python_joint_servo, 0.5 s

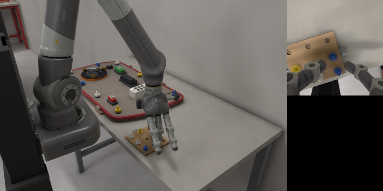R joints -24 10 -43 143 -6 34 74, 358 -119 928, -2 -9 -100, -23 -97 9, 34, tips 0 -30 176, 30 123 159, 0 28 178, -30 125 157. Torso joints 763. Base. Camera -52 -757 1516, 43 76 -48, 86 -50 -2
arm.servo_j([-0.416, 0.177, -0.744, 2.494, -0.098, 0.589, 1.289])
arm.gripper.move(0.034)
arm.move_thumb(0.000, -0.030, 0.176)
arm.move_index(0.030, 0.123, 0.159)
arm.move_middle(0.000, 0.028, 0.178)
arm.move_ring(-0.030, 0.125, 0.157)
torso.move(0.763)
base.move(0.000, 0.000, 0.000)

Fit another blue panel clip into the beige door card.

arm.servo_j([-0.368, 0.254, -0.691, 2.506, 0.010, 0.503, 1.253])
arm.gripper.move(0.019)
arm.move_thumb(0.000, -0.021, 0.176)
arm.move_index(0.030, 0.125, 0.156)
arm.move_middle(0.000, 0.019, 0.178)
